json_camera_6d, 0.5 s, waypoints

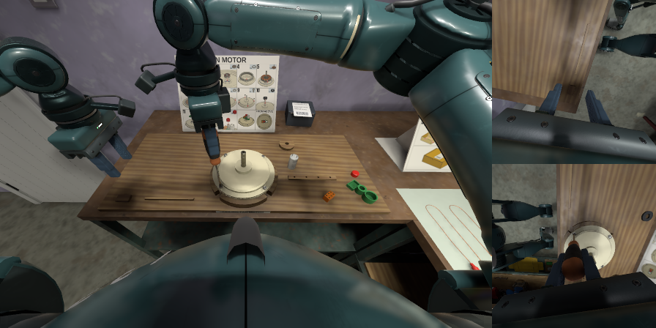R -74 -45 362, 0 67 74, -28 -71 65, 29. L -301 -2 391, 1 66 75, 0 75 -66, 46. Base. Head 0 48. Camera 462, 0 -67 -74
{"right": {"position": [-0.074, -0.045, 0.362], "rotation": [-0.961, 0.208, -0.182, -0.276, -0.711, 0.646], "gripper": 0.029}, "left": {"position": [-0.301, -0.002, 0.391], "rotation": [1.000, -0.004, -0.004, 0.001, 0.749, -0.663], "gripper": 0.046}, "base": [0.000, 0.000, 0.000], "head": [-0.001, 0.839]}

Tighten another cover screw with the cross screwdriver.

{"right": {"position": [-0.076, -0.041, 0.367], "rotation": [-0.621, -0.583, 0.524, 0.784, -0.456, 0.422], "gripper": 0.001}, "left": {"position": [-0.301, -0.003, 0.391], "rotation": [1.000, -0.006, -0.005, 0.001, 0.747, -0.665], "gripper": 0.046}, "base": [0.000, 0.000, 0.000], "head": [-0.017, 0.823]}
